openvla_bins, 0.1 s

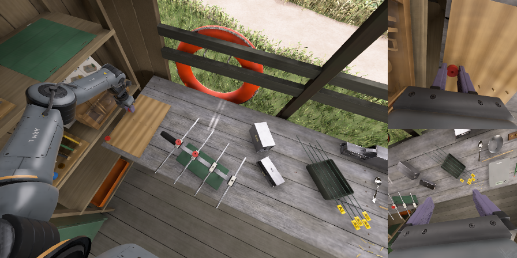R 633 72 311, 0 42 91, 87 45 -21, 94. L -384 -121 905, -6 41 91, 92 38 -11, 27. Base. Camera 798, 0 -44 -90

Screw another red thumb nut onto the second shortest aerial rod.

128 128 128 128 128 128 255 130 122 113 133 125 122 0 128 128 128
